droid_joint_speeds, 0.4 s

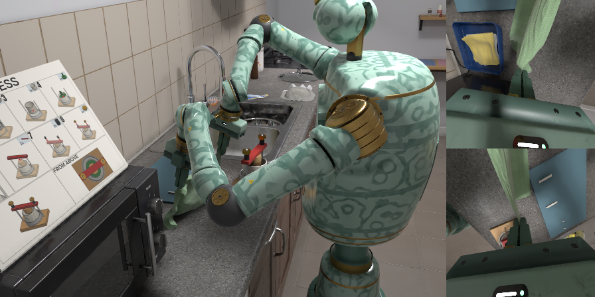R joints 122 22 -125 120 109 -73 42, 413 -109 181, 25 -8 -97, 92 -31 26, 2. L joints 61 23 -54 105 100 -133 2, 489 100 167, 26 -8 -96, -92 29 -28, 2. Torso joints 430. Base. Camera 128 1126 726, 20 -90 -39, -98 -21 -4

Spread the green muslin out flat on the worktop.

[-0.07, -0.07, -0.03, 0.11, -0.13, 0.06, 0.20, 1.00, -0.15, 0.07, 0.01, 0.15, -0.02, -0.02, 0.05, 1.00, -0.001, 0.000, 0.000, 0.000]
